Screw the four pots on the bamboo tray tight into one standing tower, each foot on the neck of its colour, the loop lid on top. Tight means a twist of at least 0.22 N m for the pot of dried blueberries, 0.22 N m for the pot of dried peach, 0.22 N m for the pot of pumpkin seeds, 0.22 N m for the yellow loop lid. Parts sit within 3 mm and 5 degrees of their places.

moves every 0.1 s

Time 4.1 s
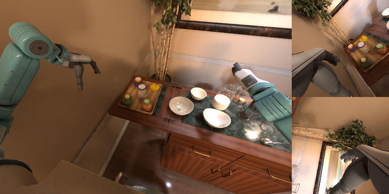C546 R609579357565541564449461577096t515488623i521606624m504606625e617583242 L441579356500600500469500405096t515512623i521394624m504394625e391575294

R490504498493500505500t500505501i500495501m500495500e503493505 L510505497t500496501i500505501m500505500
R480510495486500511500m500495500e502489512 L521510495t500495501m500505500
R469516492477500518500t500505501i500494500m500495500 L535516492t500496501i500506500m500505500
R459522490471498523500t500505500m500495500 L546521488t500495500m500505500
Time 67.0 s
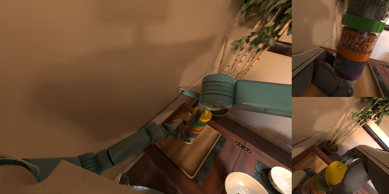C546 R559598325500600500566500575069t515506624i521589625m504589625e608543275 L557644324575562475468500405061t515491624i521414625m504415626e451613276

R501500500500451500500t500492500i500504500m500504500
R500499500501446500500t500493500i500501500
R500499499501445501500t500499500i500499500
R500499499500448501500t500502500
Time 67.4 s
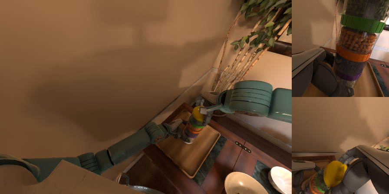C546 R558598324500600499499501600080t515498624i521593626m504593625e621542261 L557644324575562475468500405061t515491624i521414625m504415626e450613276

R500499500500451501500
R500499501501454500500
R500499501501456501500
R500499500500458501500
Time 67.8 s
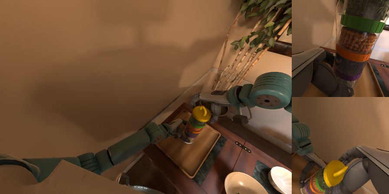C546 R559598324500600500437501578078t515500624i521593626m504593625e625541255 L557644324575562475469500405061t515491624i521414625m504415626e451613276

R500500500500457500500e493503511
R500500500500455500500
R500500500500453500500
R499500499500450501500e478510528
